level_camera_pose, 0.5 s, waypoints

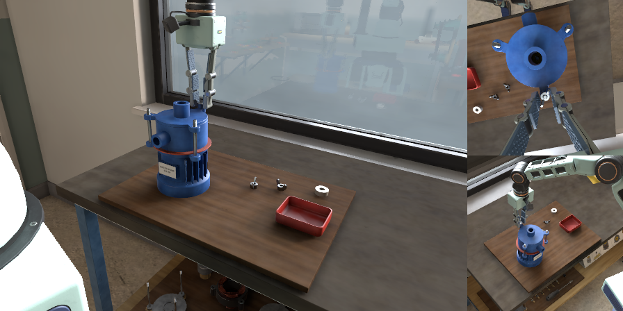R -70 210 764, 0 100 1, -89 0 46, 23. Base. Camera 423, 2 42 91, 100 -4 0
R482553441500600501411500546023 B500500500

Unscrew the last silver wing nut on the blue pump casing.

R483553441500600501424501435023
